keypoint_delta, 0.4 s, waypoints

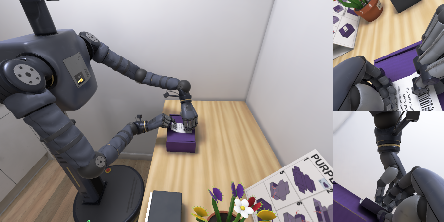R 12 559 668, 86 50 7, 50 -87 4, 4, tips 16 32 124, 16 60 125, 7 43 68, -10 41 60, -22 40 54. L 79 574 656, -2 100 -1, -20 1 98, 0, tips 15 -41 122, 21 -54 124, 4 -57 123, -12 -61 121, -28 -63 109. Base. Camera 660, -2 57 82, 100 4 0

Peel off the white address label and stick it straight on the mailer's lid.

R494499501498504499503496500t499496500i500502500m500500503r500500505l500499504 L500510503494500510499500490t500506502i500496501m500498501r500500500l500500500 B500500500
